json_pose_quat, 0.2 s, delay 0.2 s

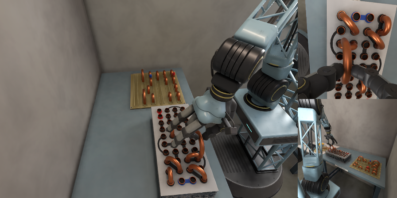R 513 341 215, 14 -1 -99, 99 3 14, 10, tips 0 -18 175, 30 95 176, 0 15 177, -30 99 175. Base. Camera 684 685 694, -1 -75 -66, -100 6 -5
{"arm": {"position": [0.513, 0.341, 0.215], "rotation": [0.054, 0.696, 0.715, 0.046], "gripper": 0.010, "thumb": [0.000, -0.018, 0.175], "index": [0.030, 0.095, 0.176], "middle": [0.000, 0.015, 0.177], "ring": [-0.030, 0.099, 0.175]}, "base": [0.000, 0.000, 0.000]}

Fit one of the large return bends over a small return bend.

{"arm": {"position": [0.509, 0.357, 0.174], "rotation": [0.052, 0.695, 0.715, 0.049], "gripper": 0.000, "thumb": [0.000, -0.006, 0.170], "middle": [0.000, -0.004, 0.169]}, "base": [0.000, 0.000, 0.001]}
